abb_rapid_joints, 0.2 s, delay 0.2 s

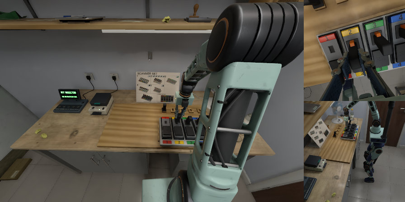R joints 9 18 -2 115 1 46 -7, 445 -80 168, 0 0 -100, -8 -100 0, 23. Torso joints 420. Base. Camera 4 130 703, 74 -4 -67, -5 -100 0
MoveAbsJ [9.4,18.4,-1.9,115.4,1.1,46.2,-7.1], vmax, fine, tool0;
g_MoveTo 22.5;
Set_torso [419.5];
Set_base [0.0,0.0,0.0];

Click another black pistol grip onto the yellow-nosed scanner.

MoveAbsJ [9.4,19.5,-1.9,115.5,1.1,45.1,-7.1], vmax, fine, tool0;
g_MoveTo 12.7;
